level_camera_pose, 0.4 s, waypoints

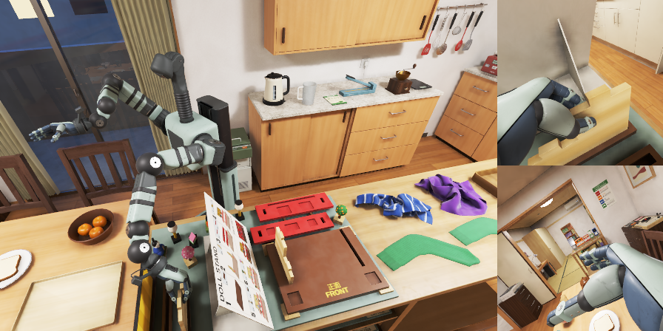R -794 483 816, -30 8 -95, -95 -8 29, 81, tips 13 -10 103, 18 89 104, 3 90 105, -11 90 102. L -241 821 365, 13 82 -55, -98 0 -22, 7, tips 13 -29 104, 17 -49 105, 4 -49 106, -11 -48 103. Base. Camera 942, -2 62 79, 100 3 0
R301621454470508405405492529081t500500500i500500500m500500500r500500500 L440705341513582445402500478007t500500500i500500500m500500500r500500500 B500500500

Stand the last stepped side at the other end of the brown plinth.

L440699341514583446403501477000t502485495i500506498m500503499r501504498
